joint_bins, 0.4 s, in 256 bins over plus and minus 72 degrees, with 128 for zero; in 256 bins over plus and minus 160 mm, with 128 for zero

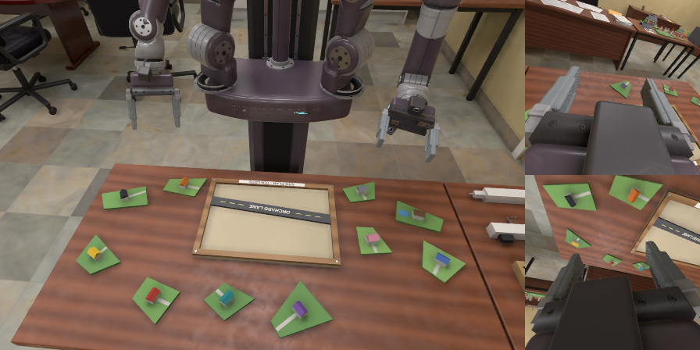R joints 41 -17 19 145 43 20 75, 271 -304 238, 38 -2 -93, -38 91 -18, 94. L joints 57 -1 49 130 -73 -81 9, 372 285 282, 95 -26 -14, -25 -96 12, 94. Torso joints 682. Base. Camera 897 24 725, -69 -6 -73, -8 100 -1

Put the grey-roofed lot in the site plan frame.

124 135 131 118 118 124 112 255 135 131 121 122 99 146 129 146 128 128 128 128
